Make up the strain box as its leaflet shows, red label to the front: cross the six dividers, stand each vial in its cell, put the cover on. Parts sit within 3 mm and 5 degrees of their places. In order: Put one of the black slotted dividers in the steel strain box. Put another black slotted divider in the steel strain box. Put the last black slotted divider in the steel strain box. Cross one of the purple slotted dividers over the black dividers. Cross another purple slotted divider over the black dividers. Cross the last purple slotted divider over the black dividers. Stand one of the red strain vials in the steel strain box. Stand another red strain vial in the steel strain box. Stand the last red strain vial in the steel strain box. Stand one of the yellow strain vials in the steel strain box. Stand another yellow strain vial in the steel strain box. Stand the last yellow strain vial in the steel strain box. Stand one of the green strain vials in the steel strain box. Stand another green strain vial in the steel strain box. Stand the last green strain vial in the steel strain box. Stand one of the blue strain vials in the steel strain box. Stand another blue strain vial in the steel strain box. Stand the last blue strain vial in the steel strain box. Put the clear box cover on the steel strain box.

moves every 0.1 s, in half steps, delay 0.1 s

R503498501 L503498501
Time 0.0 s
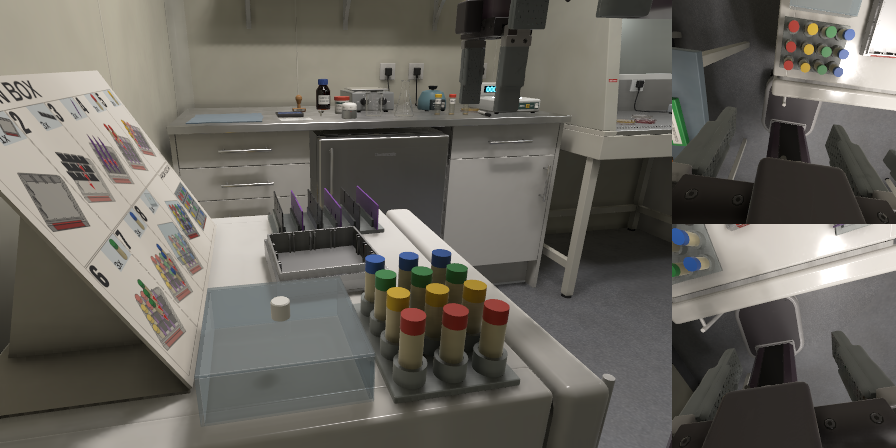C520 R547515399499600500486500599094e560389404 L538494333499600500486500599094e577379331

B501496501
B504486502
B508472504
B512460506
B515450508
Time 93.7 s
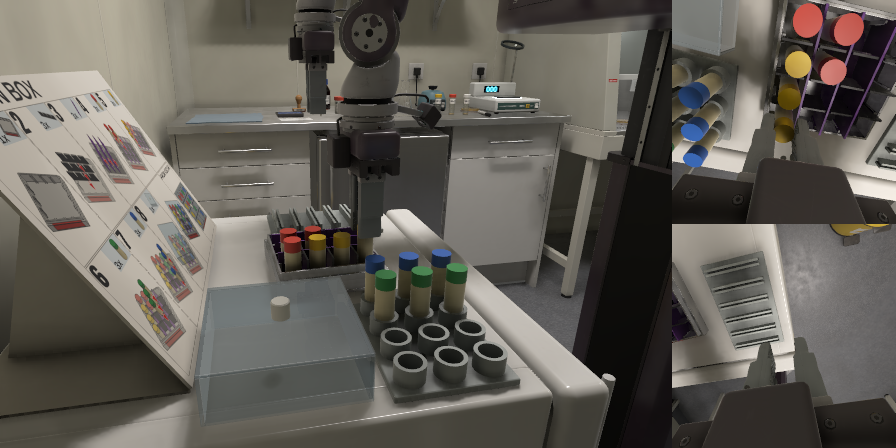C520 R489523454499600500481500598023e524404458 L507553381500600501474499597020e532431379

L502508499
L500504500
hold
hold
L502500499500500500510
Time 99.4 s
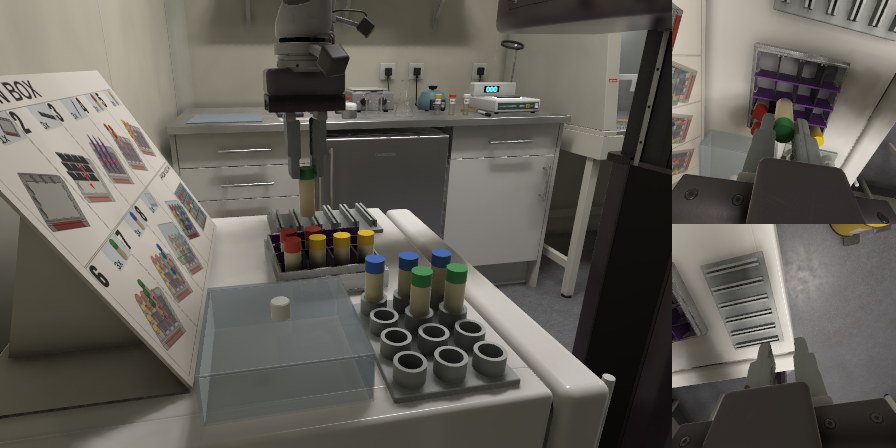C520 R489523454499600500481500598023e524404458 L487536392500600499597501526020e531425386

L503502498
hold
L502500499
hold
L502502499
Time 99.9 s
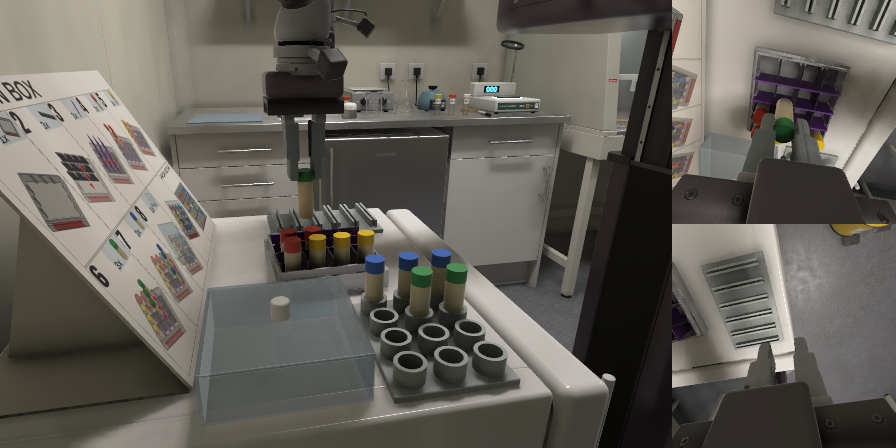C520 R489523454499600500481500598023e524404458 L487536392499600500597501526020e531425386

L504516500
L505534501
L504550502
L503558501
L502554499
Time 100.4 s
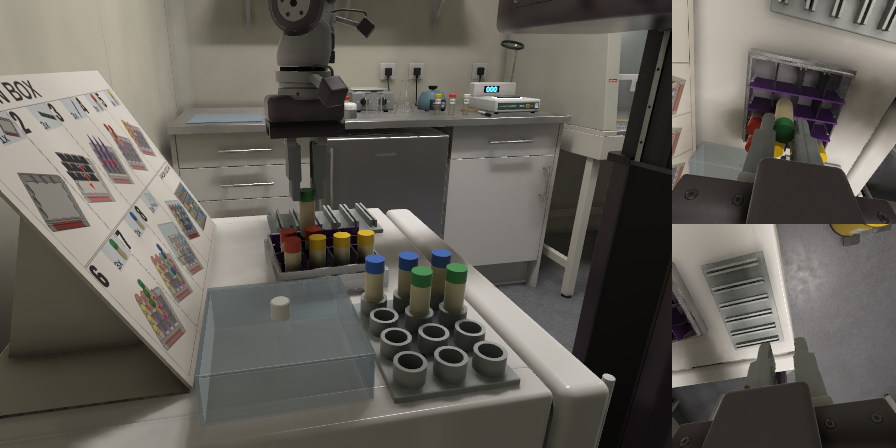C520 R489522454499600500481500598023e524404458 L487545393500600500597500526020e530431386

L502544499
L502530499
L503516498
L502506499
L504504500
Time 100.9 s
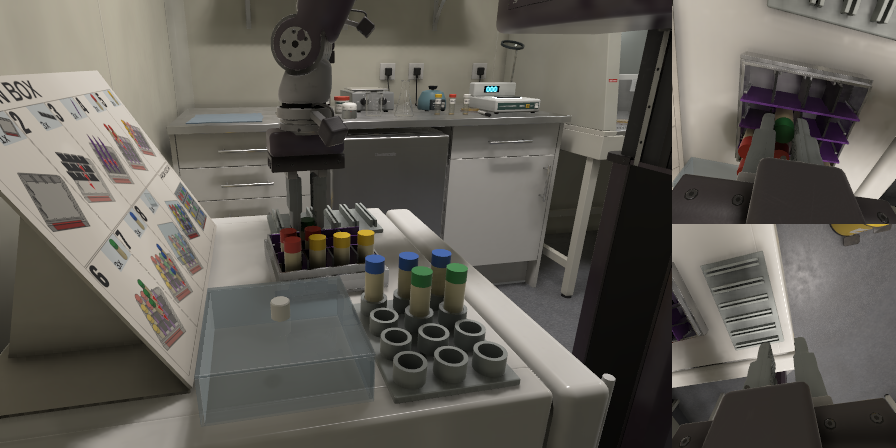C520 R489523454499600500481500598023e524404458 L487554393499600500597501526020e529441386

hold
hold
L502500499502500499510
hold
hold
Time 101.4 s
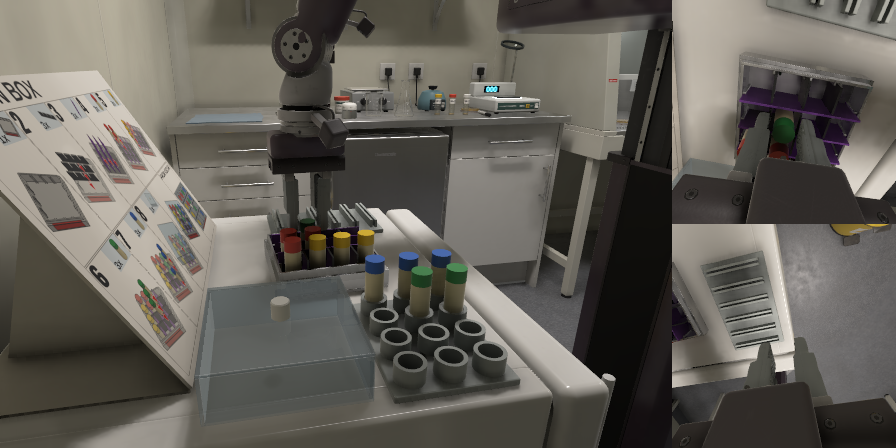C520 R489523454499600500481500598023e524404458 L487555393500600500597500526030e529442386

hold
L503490501
L503476501
L505464497500496500500
L508456490500492500500
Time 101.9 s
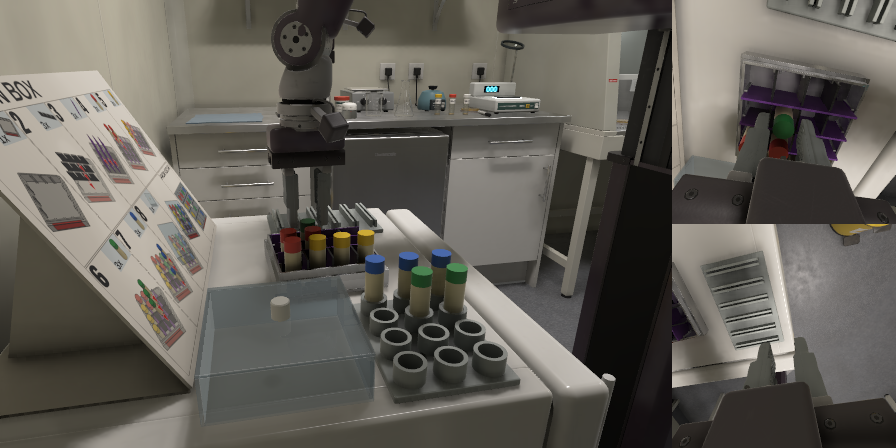C520 R489523454499600500481500598023e524404458 L487550393499600500596501527030e529438386

L519462477500478500500
L533480461500458500500
L546494441500440500500
L559500427499424498500
L565498418499416498500
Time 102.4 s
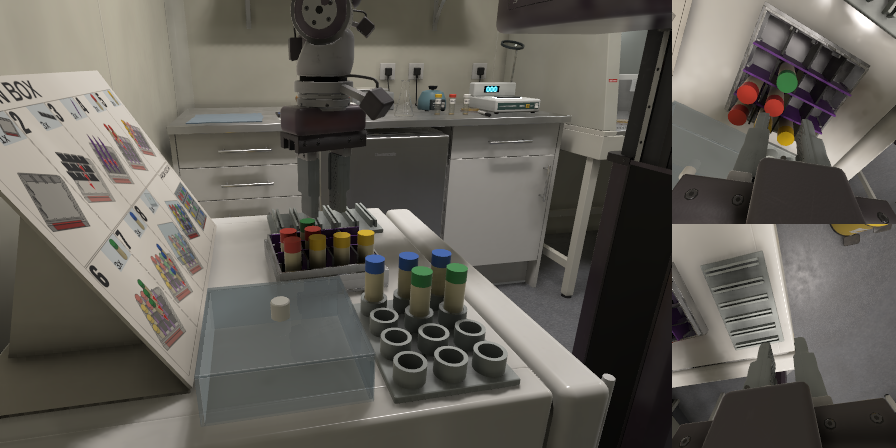C520 R489523454499600500481500598023e524404458 L495546383499600500581501558030e531430381

L568498416500412500500
L568498416500412500500
L568500416500412500500
L564500424499420498500
L556500434499430498500
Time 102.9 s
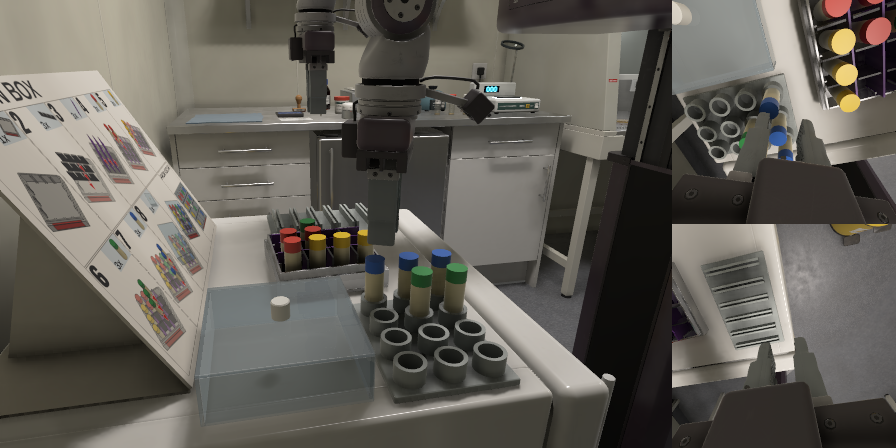C520 R489522454499600500481500598023e524404458 L513546359499600500508500600030e536423362

L540504450499446498500
L526512470500468500500
L512514486500486500500
hold
L503500501
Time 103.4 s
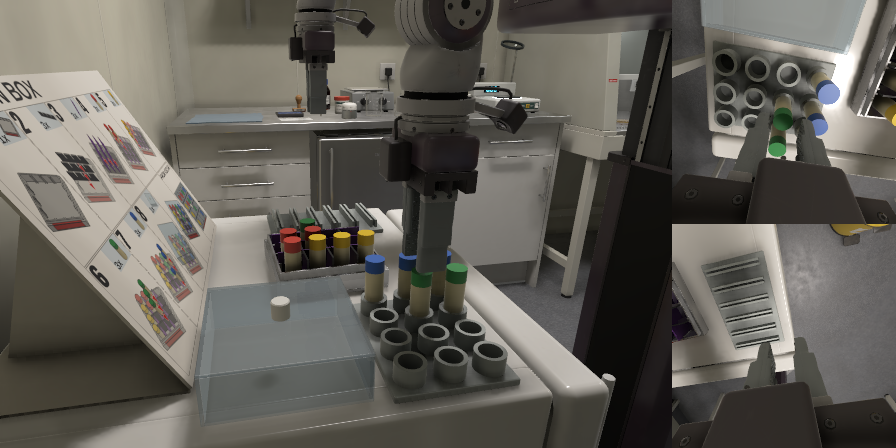C520 R489522454499600500481500598023e524404458 L519548351499600500480500598030e537424356

L503498501
hold
L502504499500498500500
L502516499
L502522499
